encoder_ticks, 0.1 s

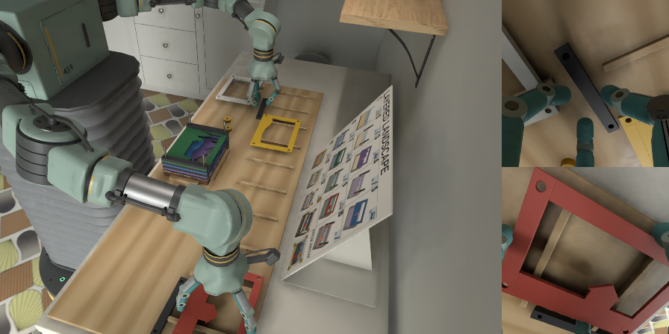R joints 90 34 -110 40 -102 93 -111, 639 -403 849, 0 0 -100, -3 -100 0, 140, tips 0 -80 147, 68 36 147, -68 36 147. L joints 87 49 -94 94 -124 101 18, 526 299 863, 0 1 -100, 100 7 0, 34, tips 0 25 147, 21 -12 146, -21 -13 147. Torso joints 325. Base. Camera 770 -735 1499, -19 73 -66, 96 28 3
3075,2430,799,2502,883,3104,783,140,0,-80,147,68,36,147,-68,36,147,3038,2604,978,3112,636,3196,2253,34,0,25,147,21,-12,146,-21,-13,147,325,0,0,2048

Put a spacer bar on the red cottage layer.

3142,2480,790,2694,853,3121,913,125,0,-75,148,50,31,151,-50,30,151,3038,2605,978,3114,636,3196,2254,34,0,26,147,21,-12,146,-21,-12,147,325,0,0,2048
